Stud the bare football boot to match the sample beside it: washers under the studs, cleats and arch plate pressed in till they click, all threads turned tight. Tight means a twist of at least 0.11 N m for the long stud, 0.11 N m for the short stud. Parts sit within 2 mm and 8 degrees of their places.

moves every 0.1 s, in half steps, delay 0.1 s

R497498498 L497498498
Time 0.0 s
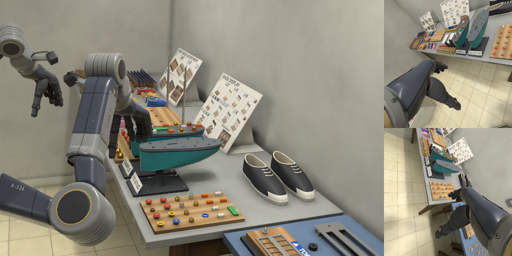C520 R467605503500600500532500595096t515488623i521606624m504606625r487607622l472604602e461604420 L403604566500600500468500405096t515512623i521394624m504394625r487393622l472396602e321583542

R497494498 L497494498
R497480498e500482503 L497482498e503484500
R496464499e500466503 L497464498e502466501
R496452499e500454503 L497452498e503454500
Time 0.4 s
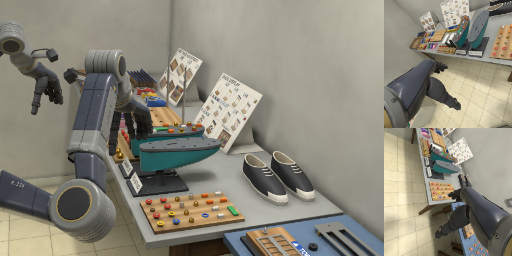C520 R467602503500600500533500595096t515488623i521606624m504606625r487607622l472604602e461602420 L403601566500600500467500405096t515512623i521394624m504394625r487393622l472396602e321581542

R497446498e500450503 L496446499e504452498
R498442499e502448504 L496444499e505450496
R498448499e502452504 L497450498e502454497
R497460498e500460503 L497460498e501460498
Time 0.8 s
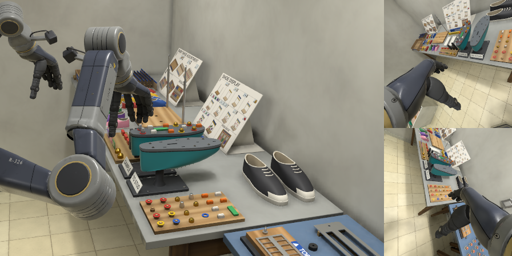C520 R467590503500600500532500595096t515488623i521606624m504606625r487607622l472604602e461591420 L403589566500600500468500405096t515512623i521394624m504394625r487393622l472396602e322571542

R497464498e500466500 L498462499e503464500
R496470499e500468497 L497470498e500466503
R496484499 L497484498
R497496498
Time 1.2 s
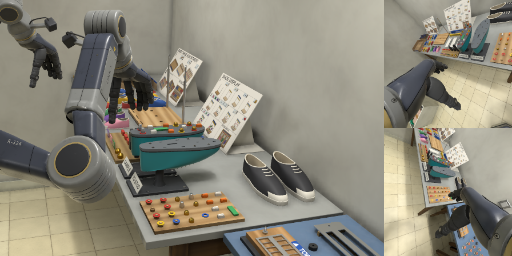C520 R467583503500600500532500595096t515488623i521606624m504606625r487607622l472604602e461583420 L403582566500600500468500405096t515512623i521394624m504394625r487393622l472396602e322562542

hold
hold
hold
hold
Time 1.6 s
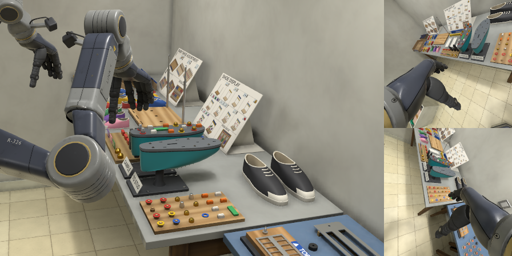C520 R467583503500600500533500595096t515488623i521606624m504606625r487607622l472604602e461582420 L403583566500600500468500405096t515512623i521394624m504394625r487393622l472396602e321562542

B502501498
B506503495
B511505491
B516507487
B521509483
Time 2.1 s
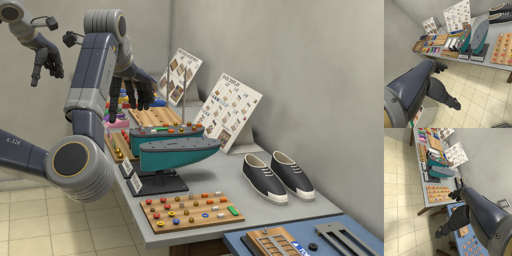C520 R468583503500600500534500594096t515488623i521606624m504606625r487607622l472604602e460582421 L405582567500600500466500406096t515512623i521394624m504394625r487393622l472396602e323562545

B526510479
B530512475
B534514472
B538516469
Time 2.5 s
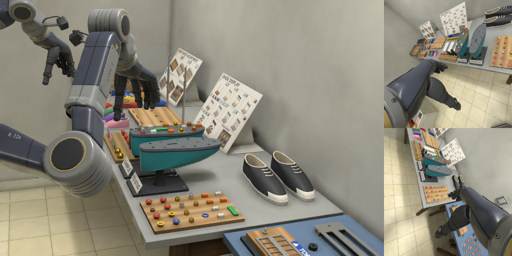C520 R471583507500600500540500592096t515488623i521606624m504606625r487607622l472604602e458582424 L412583575500600500460500408096t515512623i521394624m504394625r487393622l472396602e329562557

B542517466
B545518463
B548519461
B551520459
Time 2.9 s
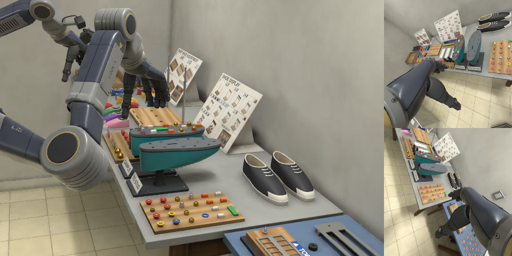C520 R476583512500600500549500587096t515488623i521606624m504606625r487607622l472604602e455582431 L424582585500600500451500413096t515512623i521394624m504394625r487393622l472396602e340562576

B554521456
B556522454
B558523453
B559523453
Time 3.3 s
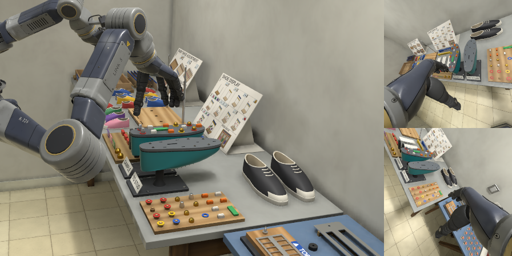C520 R484583517500600500560500580096t515488623i521606624m504606625r487607622l472604602e453582440 L442582597500600500440500420096t515512623i521394624m504394625r487393622l472396602e357562599

B560523452
B560523451
B560523451
B560523452
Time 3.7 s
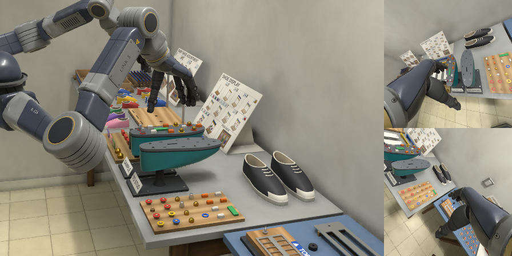C520 R494583523500600500571500570096t515488623i521606624m504606625r487607622l472604602e451582450 L464582607500600500429500429096t515512623i521394624m504394625r487393622l472396602e380562621

B559523452
B558523453
B556522454
B554521456
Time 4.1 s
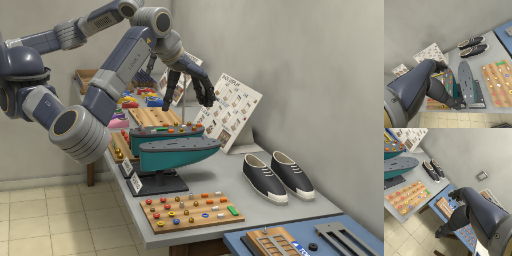C520 R504583526500600500580500559096t515488623i521606624m504606625r487607622l472604602e451582461 L487582614500600500420500441096t515512623i521394624m504394625r487393622l472396602e406562640

B552520458
B550520460
B546519462
B543517465
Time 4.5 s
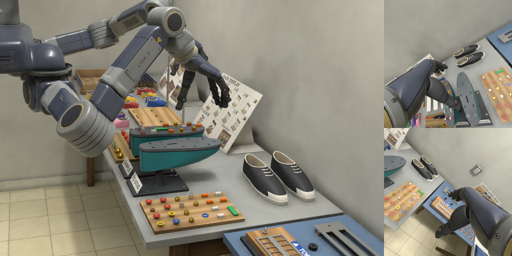C520 R513583528500600500587500549096t515488623i521606624m504606625r487607622l472604602e452582470 L507582617500600500413500451096t515512623i521394624m504394625r487393622l472396602e431562654

B539516468
B535514471
B531513474
B527511478
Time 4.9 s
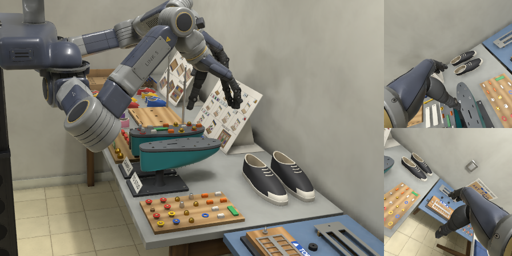C520 R520583528500600500592500540096t515488623i521606624m504606625r487607622l472604602e454582476 L523583618500600500408500460096t515512623i521394624m504394625r487393622l472396602e451562662

B522509482
B517507486
L494498501 B513506490
B508504493
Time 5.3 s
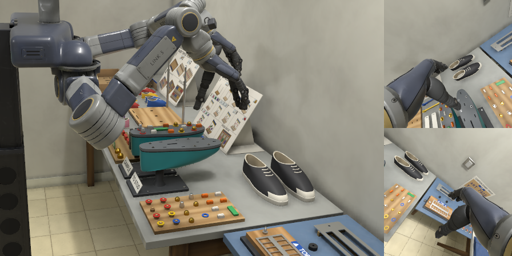C520 R525583528500600500594500534096t515488623i521606624m504606625r487607622l472604602e455582480 L533583617499600500406500466096t515512623i521394624m504394625r487393622l472396602e462561666

hold
hold
hold
hold
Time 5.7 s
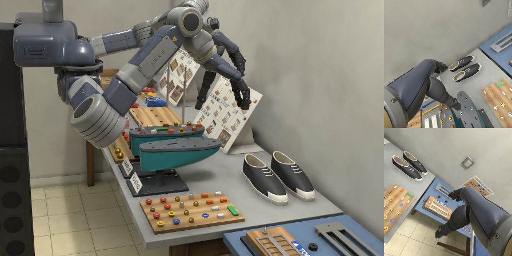C520 R525583528500600500594500533096t515488623i521606624m504606625r487607622l472604602e455582481 L534582617500600500406500467096t515512623i521394624m504394625r487393622l472396602e465562667

hold
hold
Rm500499500
Ri498500500m500485500r500492501l500499501
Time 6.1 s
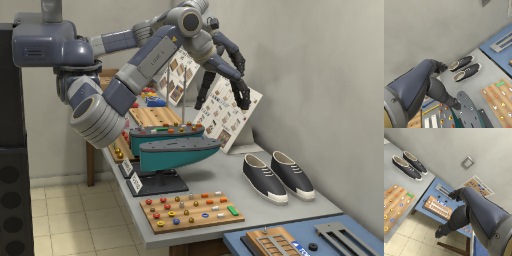C520 R525583528500600500594500533096t515488623i521606624m504606625r487607622l472604602e455582481 L534583617500600500406500467096t515512623i521394624m504394625r487393622l472396602e465562667

Ri496500500m500453485r500462496l502480507
Ri495500500m501445465r502437471l505448498
Rm502458453r502446450l507437471
Ri498500500m502482464r502473451l505458452
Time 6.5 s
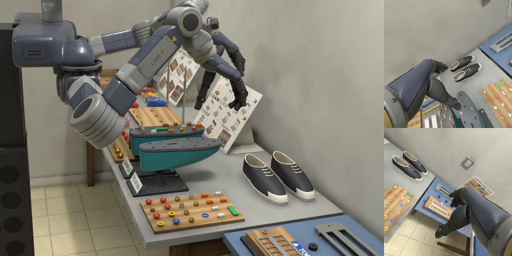C520 R525583528500600500594500533081t515488623i517606624m504562611r487567616l474581609e455582481 L534582617500600500406500467096t515512623i521394624m504394625r487393622l472396602e465562667

Rr501495472l502487461
Rl500500482
hold
R497500505500496500500t500508501i500492501m500500499r500500499l501500498 L497498505
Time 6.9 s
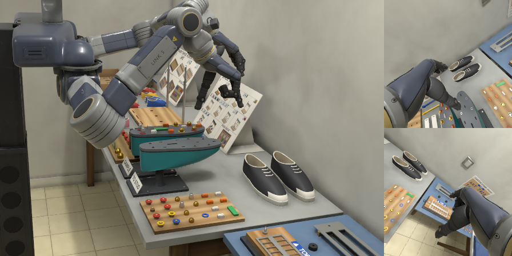C520 R525583528500600500594500533072t515488623i516605624m506544575r490540567l478539562e455582481 L534582617500600500406500467096t515512623i521394624m504394625r487393622l472396602e465562667

R497504515500490500500t500512501i500489501 L500498514500498500500
R499510529500484500500t500513501i500488501 L503498534500494500500
R501516543500474500500t500511497i499487491 L506500553500488500500
R503520551500468500500t500511491i500486486 L509500573500486500500
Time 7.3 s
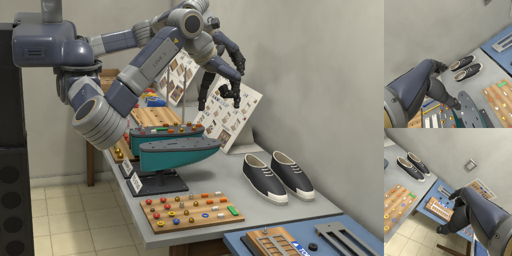C520 R525585531499600500592500539055t515499624i516594625m506544574r490540566l479539560e457584482 L535582620500600500406500465096t515512623i521394624m504394625r487393622l472396602e465562668

R503522554500466500500t501513483i501488483 L510500589500482500500
R504524557500464500500t500510485i501490490 L508500606500478500500e483500547
R504522557501464498500t500511490i501490496 L504498618500476500500e475498556
R502522556501464498500t499504499i500499499 L499496632500474500500e470500560
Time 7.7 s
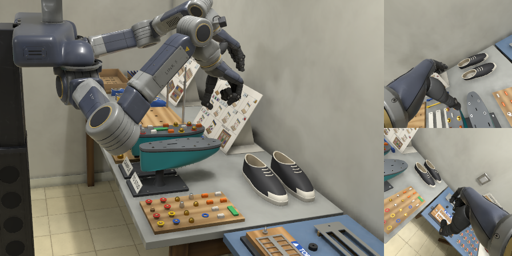C520 R527590542499600500579501562031t516515610i516577608m506544574r490540566l479539560e464588485 L538583639499600500412499453096t515512623i521394624m504394625r487393622l472396602e462562677

R502522556500464500500t501509498i501493498m500500498r500501498l500501498 L493498645500472500500e470504560
R502522556500464500500t501503500i500497500m500499500r500501500l500500499 L484500653500470500500e465506563
R502524556500464500500m500500501l500500501 L473500658500468500500e460506563
R502524556500464500500t501500500i500500501m500500501r500500501l500500501 L462498660501468498500e456504562
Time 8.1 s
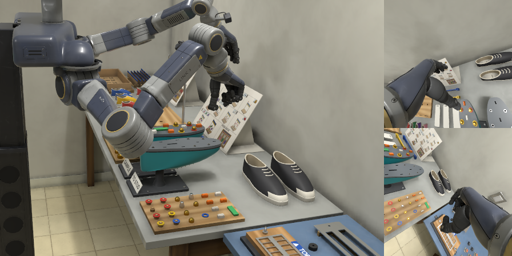C520 R528595554499600500559500581018t516523606i517569607m506544573r490540565l479539559e471591490 L537583670499600500424499435096t515512623i521394624m504394625r487393622l472396602e455563691

R504522557501464498500t500500499i500498499 L453498663501466498500e446502562
R502522556501464498500t500507497i501492497m500500498r500500498l500500498 L441498662500466500500e444502558
R502522556500464500500t500501500i500501500m500501500r500499500l501500500 L430498659502466501500e443504553
R503522554500464500500m500500501r500500501 L421500652502466501500e438504549
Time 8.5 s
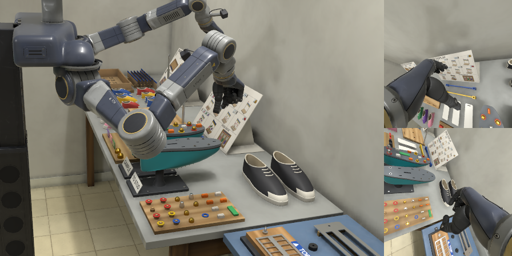C520 R529600566500600500535500594016t517524606i517567606m506543574r490540566l478539559e479594497 L528582705500600499442499418096t515512623i521394624m504394625r487393622l472396602e443563705

R503522554500464500500m500500501r500500501l500500501 L415500643500466500500
R503524554500464500500i500501501 L409500634500468500500e445518539
R503524554501464498500 L404498623500470500500e448526534
R503524554501464498500 L404500611502470501500e450526528
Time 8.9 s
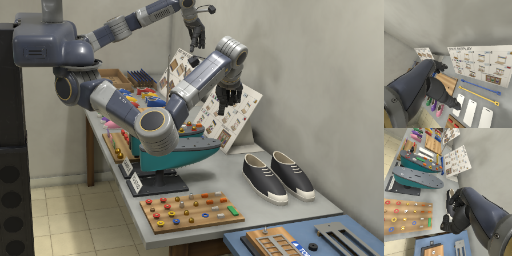C520 R531606578499600500508500600017t517524606i517570608m506544574r490540566l479539560e487596506 L510582737500600499465499407096t515512623i521394624m504394625r487393622l472396602e429565715

R503522554500464500500 L404500596502472501500e454520523
R504522552500466500500 L409500583500474500500e454520519
R504522550501468498500 L414498572500478500500
R501518540501472498500 L425498560502482501500
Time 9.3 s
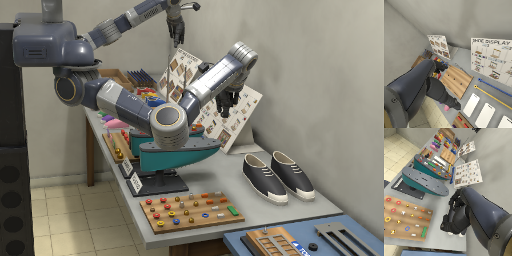C520 R532611590499600500481500598017t517524606i517569608m506544574r490540566l478539560e494596517 L490583759500600499485499401096t515512623i521394624m504394625r487393622l472396602e418570721

R500512527500480500500 L436498545502484501500
R501506513500490500500 L451498531502488501500
R500502503 L467498518500492500500
L483498507500496500500
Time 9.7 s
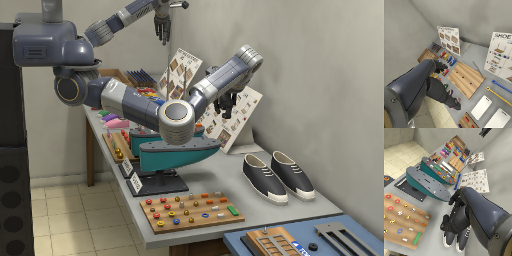C520 R533614597500600500466500594017t517524606i517569608m506544574r490540566l478539560e497596524 L476583770500600500497500400096t515512623i521394624m504394625r487393622l472396602e410571723

hold
L497498498
hold
hold
hold
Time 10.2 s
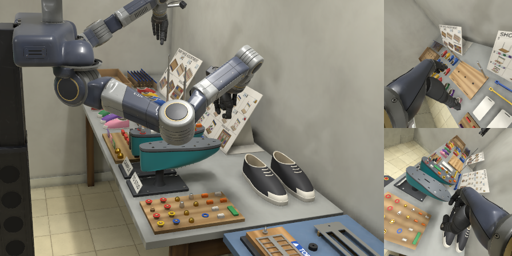C520 R533614597500600500466500594017t517524606i517569608m506544574r490540566l478539560e497596524 L474583771500600499499499400096t515512623i521394624m504394625r487393622l472396602e409572724

R497498498
R495498497 L496496495
R496498495
hold
L498498496
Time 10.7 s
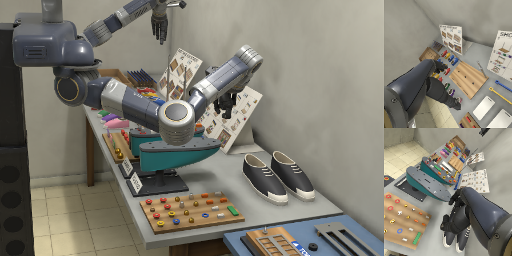C520 R533614597500600500466500594017t517524606i517569608m506544574r490540566l478539560e497596524 L474583771500600499499499400096t515512623i521394624m504394625r487393622l472396602e409572724

hold
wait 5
R492498514500496500500e506488509
R485498531500490500500e509490521
R472504549500484500500e513498537
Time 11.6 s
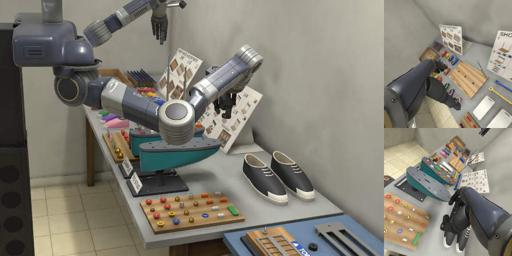C520 R532614598500600500465500594017t517524606i517569608m506544574r490540566l478539560e498595524 L474582771500600499499499400096t515512623i521394624m504394625r487393622l472396602e409572724

R461516558502478501500e511512543
R451542541503474500500e503526524
R443566511503472500500
R443578484502472501500
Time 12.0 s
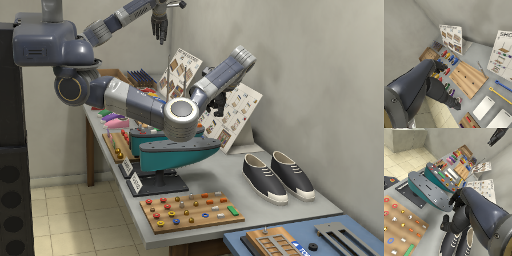C520 R525619609499600500451500587017t517524606i517569608m506544574r490540566l478539560e499597531 L474583771500600499499499400096t515512623i521394624m504394625r487393622l472396602e409572724

R448582470502474501500
R451582465502476501500
R450584467502478501500e469550475
R449584468502478501500e467544474
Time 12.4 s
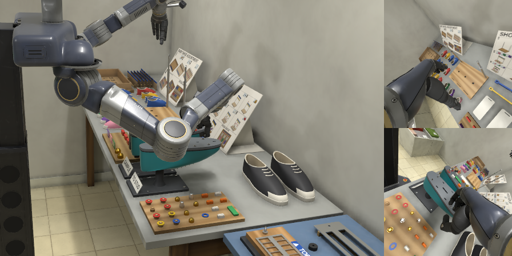C520 R513636604499600501435498576017t517524606i517569608m506544574r490540566l478539560e494610526 L474582771500600499499499400096t515512623i521394624m504394625r487393622l472396602e409572724

R450582467500476500500
R450582467499476502500
R450582467500476503500
R449582468502476501500
